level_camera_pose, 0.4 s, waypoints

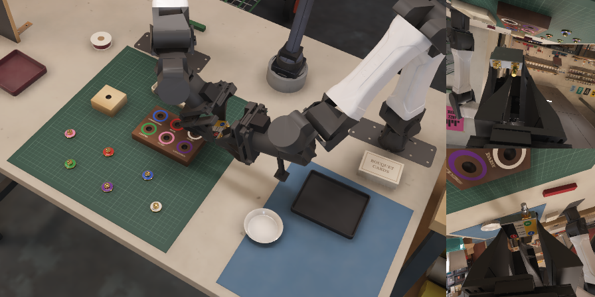R 23 871 695, 65 72 -23, 46 -14 88, 49. L 42 852 655, -83 25 50, -51 4 -86, 25. Camera 963, 4 80 59, 100 -5 0
R506718424565572477546486588049 L511713414417525550449504414025

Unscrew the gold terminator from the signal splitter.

R505718423563574477547487587044 L510712416427526563439435455025
